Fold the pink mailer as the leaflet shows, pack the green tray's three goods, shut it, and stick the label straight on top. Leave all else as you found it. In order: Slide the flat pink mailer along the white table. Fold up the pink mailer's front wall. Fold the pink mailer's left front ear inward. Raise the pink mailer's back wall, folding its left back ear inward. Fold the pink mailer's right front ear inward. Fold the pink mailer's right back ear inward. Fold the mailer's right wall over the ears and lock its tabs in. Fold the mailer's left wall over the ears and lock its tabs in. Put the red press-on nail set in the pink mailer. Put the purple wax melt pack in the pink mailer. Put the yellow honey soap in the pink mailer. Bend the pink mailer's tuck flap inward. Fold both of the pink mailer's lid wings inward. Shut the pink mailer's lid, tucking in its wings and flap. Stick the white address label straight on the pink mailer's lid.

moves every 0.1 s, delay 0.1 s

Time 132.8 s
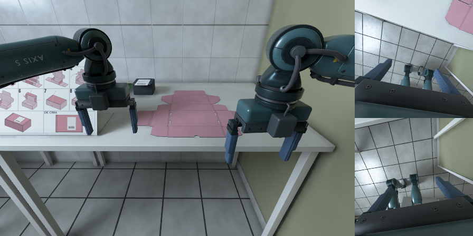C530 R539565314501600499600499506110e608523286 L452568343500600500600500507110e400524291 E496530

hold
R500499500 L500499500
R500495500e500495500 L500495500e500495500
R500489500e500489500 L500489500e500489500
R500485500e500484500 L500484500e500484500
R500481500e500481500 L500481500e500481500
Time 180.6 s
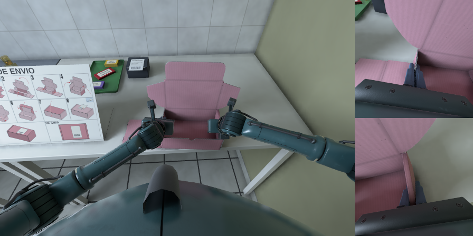C549 R538641354500583555600502497010e601584284 L482637361509559580599502488002e420605270 E496549

R501511500 L504500499499501499540
R501502500 L506500498498500499540
R500500500 L504503499494498500538
L502505499489497500500
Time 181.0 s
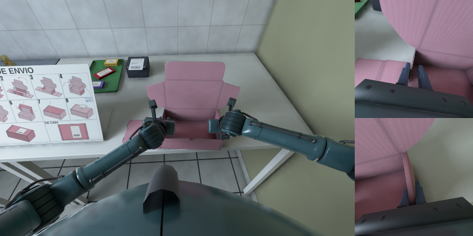C549 R538641353501583555600501497009e601583283 L484637360509562578599501488030e421604270 E496549

R501500500 L500508499486497501500
R501500500 L500510499484497501500
L501509499484496501500
L504509498485496501500
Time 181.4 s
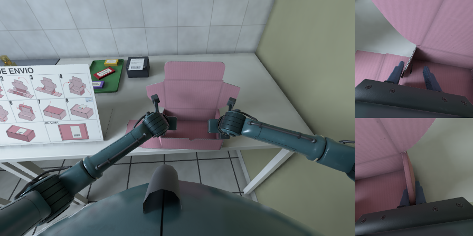C549 R538641354501583555600501497009e601583283 L484640359504578562600500494050e426602276 E496549

L511506496489498501500
L519503495494499501500
L523502498e518496508
L524501502499500500500
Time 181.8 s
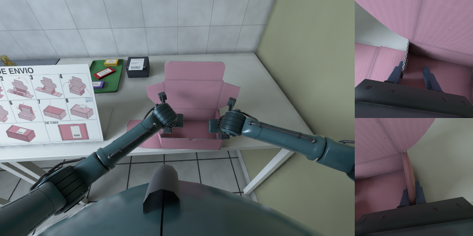C549 R538641354501583555600501497009e601583283 L491642358501585553600501496050e434600280 E496549

L523500507
L521500512
L517499517
L513500517
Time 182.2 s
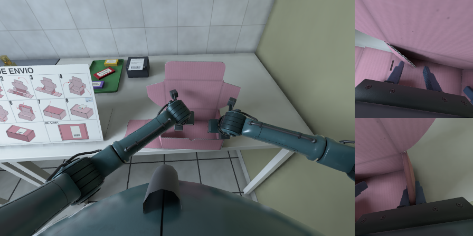C549 R538641354501583555600501496009e601583283 L500642363501585553600501496050e444597284 E496549

L507500511
hold
L500499502
L499496499
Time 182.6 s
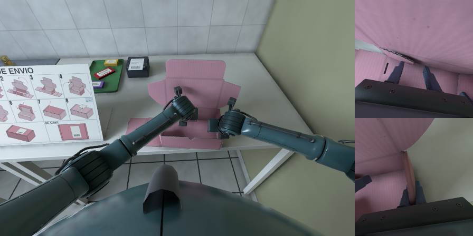C549 R538641354502583555600501495009e600584283 L502642366501585553600501496050e447595286 E496549

L492479487501500500500
L483462473502500500510
L471458468503500500500
L464465472504500500500e458507488
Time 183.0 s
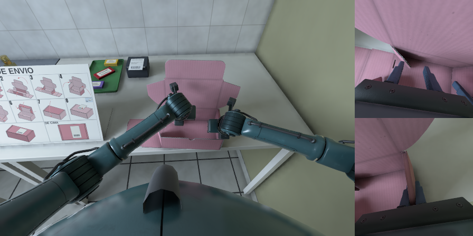C549 R538641354501583555600501497009e601584283 L495628356502583555600500496059e436598282 E496549

L475481484
L490494495
L498500499
hold
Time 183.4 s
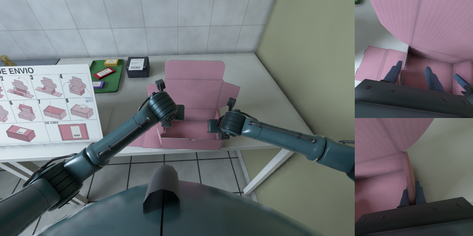C549 R538641353501584555600501497009e601584283 L489623352502582557600500496060e429599280 E496549

hold
hold
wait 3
R501500499
hold
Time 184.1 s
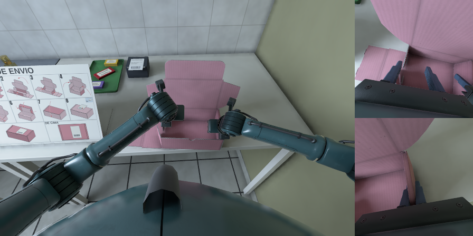C549 R538641353501583555600501497009e601583283 L489623352502582557600501496060e429599280 E496549

hold
hold
L473500500501500500500
L446501500502500500500
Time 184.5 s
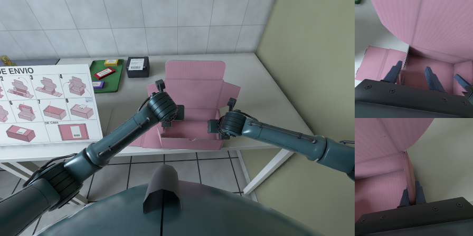C549 R538641353501583555600501497009e600584283 L484623352502582557600501496060e425599279 E496549

R499500500 L438507502502500499500
L445515505502500500500e458497479
L469532509503500500500e478501484
L497545511503499500500
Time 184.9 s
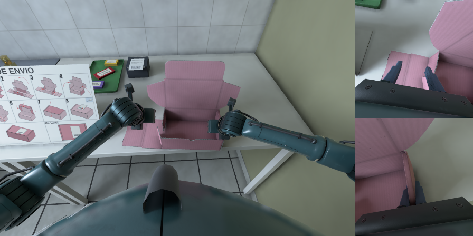C549 R538641353501583555600501497009e601584283 L463631354502580560600500496060e409600270 E496549

L522533506
L536512501501500500500
L527502499
L508500499
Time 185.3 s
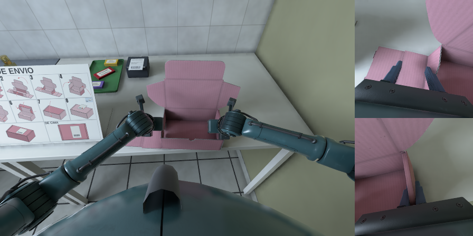C549 R538641353501583555600501497009e601583283 L473639356502579562600500497060e418603271 E496549

L492493495
L482487491501500500500
L479484488502500500500
L481485485503500500500
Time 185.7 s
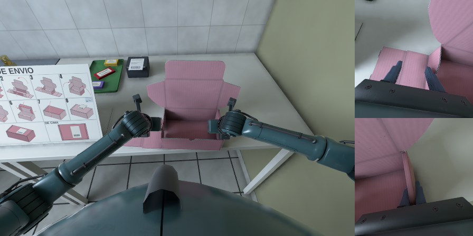C549 R538641353501583555600501497009e601583283 L467634352502578563600500496060e412602268 E496549

L486486482504500500500
L489487480505500500500e481498484
L492488478505500500500e482498483
L493490477506500500500e484500481
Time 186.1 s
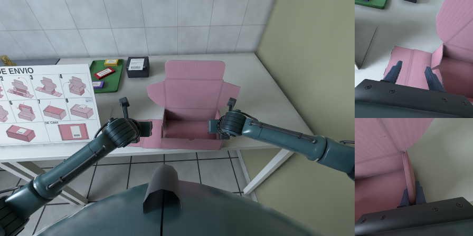C549 R538641353501583555600501497009e601583283 L462628343502573568600500496060e403602260 E496549

R500500504501499500500 L490494478506499500500e484500478
R499500507501499502500 L487497480506498500500e484498477
R499500510500498503500 L484502483506498500500
R499500512500497504500 L481509486505498500500
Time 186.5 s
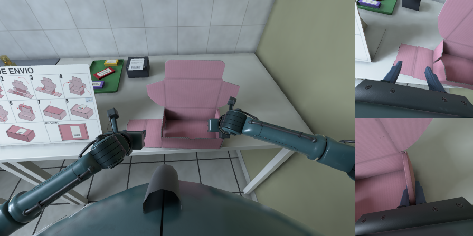C549 R538641356498583555600503499009e601583283 L456627334501566575600500498060e396601250 E496549

R498500513500497505500 L479513489505497500500
R498500513500497506500 L478516492504497500500
R498500512500497506500 L478518494504497500500
R499500512500497505500 L478518495504497500500
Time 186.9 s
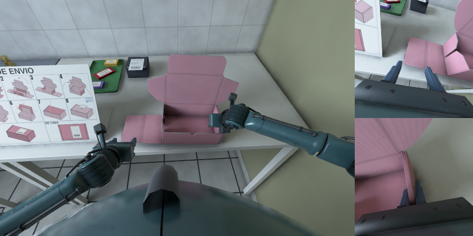C549 R537641362489583555599511504009e601582284 L447634330498561579600500502060e390599240 E496549

R499500511501498505500 L478517495504497500500
R499500508501499504500 L479516495503497501500
R500501505500499502500 L487510496
Le497497499
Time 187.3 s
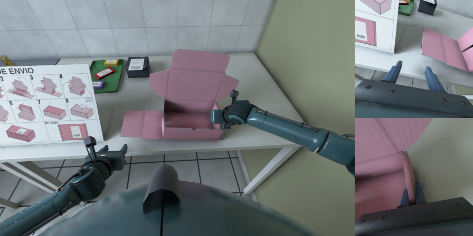C549 R537641365483582554599516506009e601582285 L439640328495558582600501506060e387597234 E496549

hold
hold
hold
L508508520501499499500
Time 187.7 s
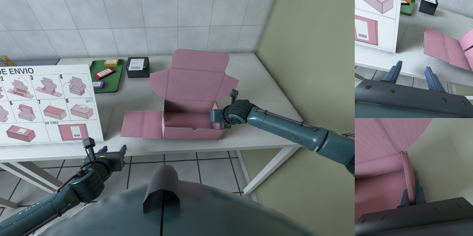C549 R537641365483582554598516506009e601582285 L439640328495558582600501506060e387597234 E496549

L517515539
R500500500501500501500 L524513540
R500500500 L528505530e527514529
L533498517
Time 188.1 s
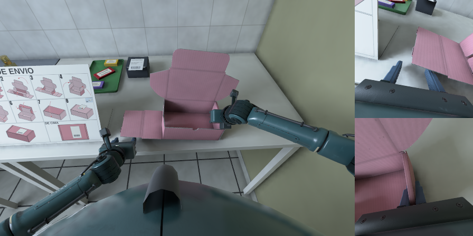C549 R537641365483582555598517506009e601582284 L448645343494557582600500507060e399605246 E496549

L536491507
R498501500501499497500e498498504 L529477503499500499500
R491501498501499497500 L524465501497501499500
R490501499501499497500 L516463503495500499500
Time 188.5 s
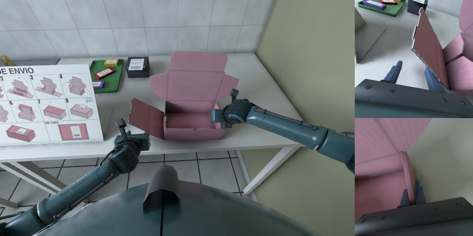C549 R537641365488583555599511505009e600581286 L460636345495558581600499507060e406607252 E496549

R496501500501499494500 L514465506493500498500
R499501500502499491500 L517471512489500495500e514493531
R499501500502499492500 L522480517486501491500e519491535
R500501500501500495500 L529491520485502486500
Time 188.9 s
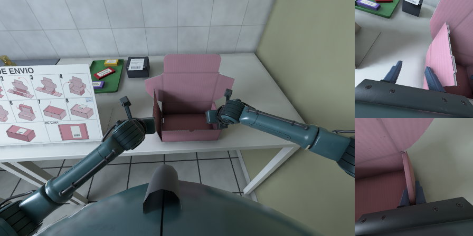C549 R536641365495583555600502506009e597582288 L468624350500570571599493507060e413605265 E496549

L533500518485503483500
L523501511491502488500
hold
L503500501
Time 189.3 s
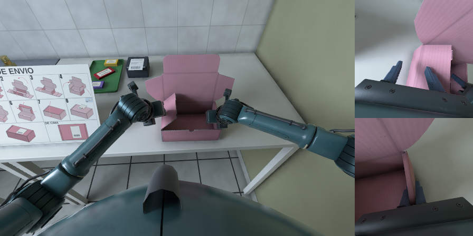C549 R536641365497583555600501504009e597582288 L477623355514579560597478507059e420603271 E496549

hold
hold
hold
L512507505499502495500
L523513509497504491493
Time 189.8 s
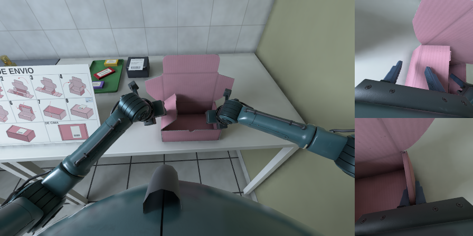C549 R536641365497583555600501504009e597582288 L479624356517579559597474506059e421604272 E496549

L525515508496503493500
L522517505496502499500
L514519503498501507500
L507522502499500514500
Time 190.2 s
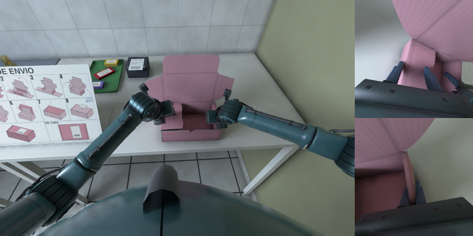C549 R537641365497583555600501504009e597582289 L487630359519581555596474504053e428603275 E496549

L503524502500500516500
L498522502500500515500
L491521502500500512500
L486518503500500508490
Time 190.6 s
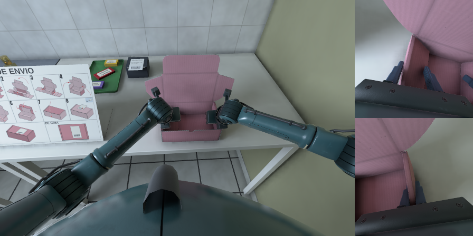C549 R536641365496583555600501506009e596582288 L486639360501584555600496504052e433602278 E496549

L487514504501500505492
L491512503502500502478
L495508502
L497505501500500501466
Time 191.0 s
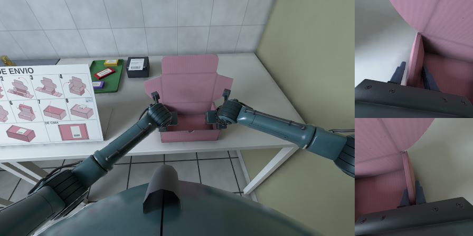C549 R535641365496583555600501506009e596582289 L482643361498583556600499504033e432602277 E496549

hold
L497503501
L499502500501500501500
L500502500
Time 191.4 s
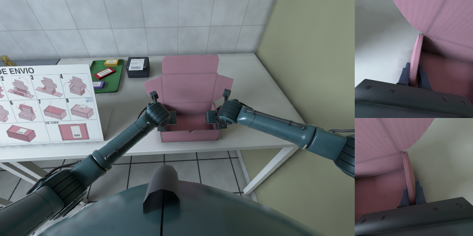C549 R536641365496583555600501505009e597582289 L481642362499583555600498504013e431602277 E496549

L503501500
L503500500
L503499500
L504499500501500500497
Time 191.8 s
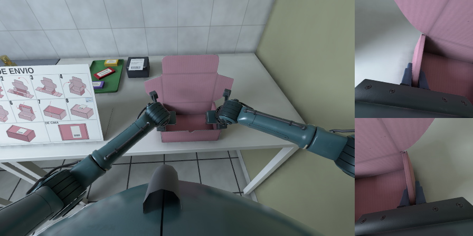C549 R536641365496583555600501505009e597582288 L481642361498583555600500504010e431602277 E496549

L504499500501500500497
hold
hold
hold
R502505499501500499506 L502507501e498500500
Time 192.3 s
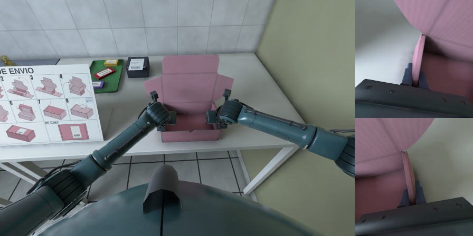C549 R536641365496583555600501505009e597582288 L481642361497583555600500505010e431602277 E496549

R504510497501501499500 L500515501
R504516497 L500521500
R503522498501500499500 L499527500
R503523498 L500527500
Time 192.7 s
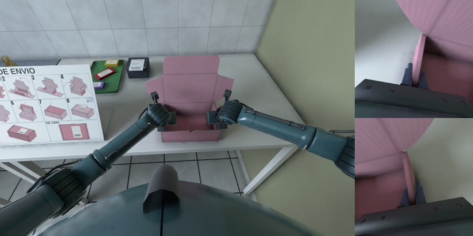C549 R537641366497583555600501504009e597582290 L481643363498583556600500504009e432602279 E496549

hold
hold
R503521498501500499490 L499524500500500500495
R503512498 L499515500
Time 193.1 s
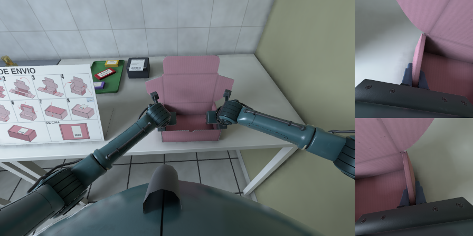C549 R537641366497583555600501504009e597582290 L481643363498583556600500504009e432602279 E496549

R504503498 L500506501
R509499498501504499500 L506502506500503499500
R515497499501507499500 L512500513500507499500
R518495500501509499500 L516498519500509499500
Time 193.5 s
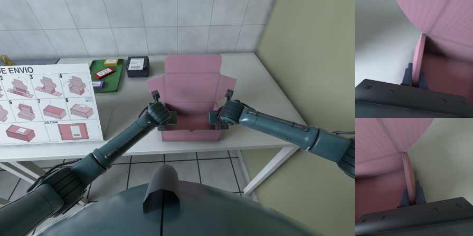C549 R539640364500583555600501498009e598582287 L484642364501583556600500498009e432601279 E496549

R519494500501511499500 L518495521500510500500
R517494499501510499500 L517494520500509500500
R514496499501509499500e503496500 L514496516500508500500
R508503499 L507502510
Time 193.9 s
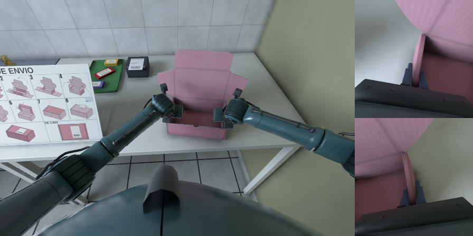C549 R546638363509583555599501483009e600581286 L491641372510583555598499483009e437596285 E496549

R504509500500501499517 L501508504500501500517
R501508499 L498507501
L499504500500499500500
hold
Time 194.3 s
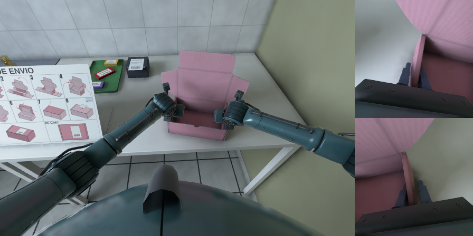C549 R547640364510583555598500482026e600582286 L492643373510583555598500482026e439595286 E496549

hold
hold
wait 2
R498482494497501501500 L498481492497500501500
R497462486493501501500 L495459483493501501500e486492506
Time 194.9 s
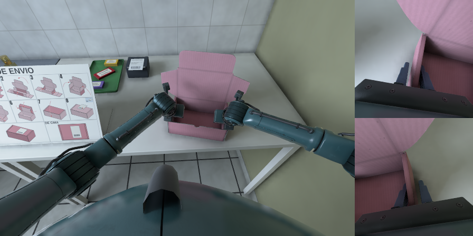C549 R547638362510585553598500482026e600581286 L491640371509585552598500482026e438595286 E496549

R497451483493500501500 L492448479493500501500e484489508
R496452482493499501500 L486453475492499502500
R499455479495494501500 L473467469494497501500
R502458474498489501500 L459481464496495500500
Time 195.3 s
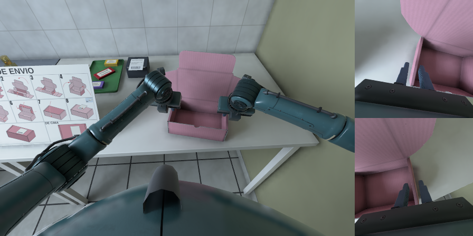C549 R546617353507589545599500486026e605573286 L484621360507590544599500484026e429593287 E496549

R504459470500485500500 L452490461497494500500
R504463471501484500500 L450492461497494500500
R503478483501489500500 L450494461497493500500
R501493494 L450494461497493501500
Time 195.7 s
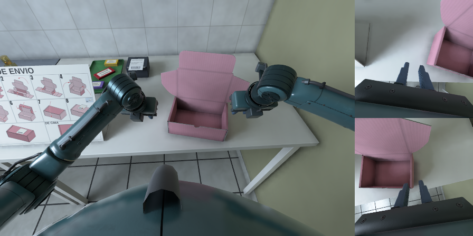C549 R548603343497588547600500506026e615565280 L463617343504591541600499493026e411597275 E496549

L450495461497493501500e459498468
L450494461497493500500
L450494461497494500500
L454494463498494501500
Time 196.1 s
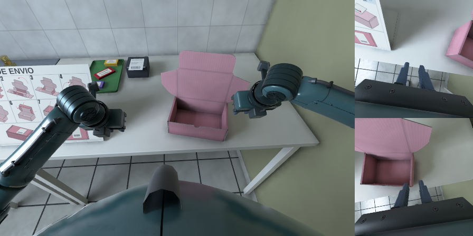C549 R548603342497589546600500507026e615565280 L441614326500593537600499503026e393595259 E496549

L471496477
hold
R500500501 L499500499
hold
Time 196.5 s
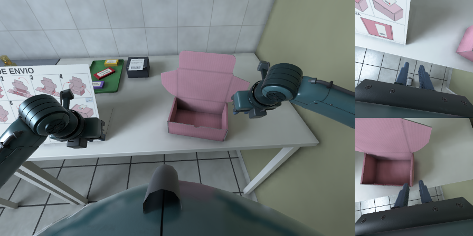C549 R548603342497589546600500506026e615565280 L434613320498593537600500506026e387593252 E496549

hold
hold
hold
Le494493503
Re501497500 L501500501e485481506
